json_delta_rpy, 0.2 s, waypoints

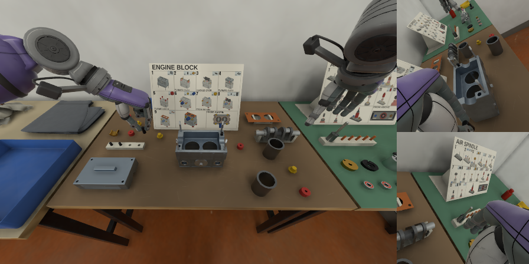R 469 -335 1044, 0 0 -100, 50 -87 0, 96, tips 15 -12 123, 21 106 124, 4 106 125, -12 107 122. L 471 163 997, -3 -1 -100, -24 97 -1, 0, tips 15 -35 124, 16 -55 126, 6 -45 63, -10 -44 55. Base. Head 0 45. Camera 183 0 1264, 71 0 -71, 0 -100 0

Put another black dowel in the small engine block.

{"right": {"position": {"x": 0.0, "y": 0.3, "z": -0.1}, "thumb": {"thumb_x": -0.1, "thumb_y": 0.1, "thumb_z": 0.0}, "index": {"index_x": 0.0, "index_y": -0.1, "index_z": 0.1}, "middle": {"middle_x": -0.1, "middle_y": -0.1, "middle_z": 0.0}, "ring": {"ring_x": -0.1, "ring_y": -0.2, "ring_z": 0.1}}, "left": {"position": {"x": -4.8, "y": -52.8, "z": 1.3}, "rotation": {"roll": -1.0, "pitch": -0.1, "yaw": -7.5}, "thumb": {"thumb_x": 2.0, "thumb_y": -12.8, "thumb_z": -4.2}, "index": {"index_x": 2.2, "index_y": 12.9, "index_z": -5.6}, "middle": {"middle_x": 0.0, "middle_y": 0.1, "middle_z": -0.2}, "ring": {"ring_x": 0.0, "ring_y": 0.5, "ring_z": 0.4}}, "base": {"forward": 0.1, "left": -0.1, "turn_left": 0.0}, "head": {"pan": 0.0, "tilt": -0.1}}
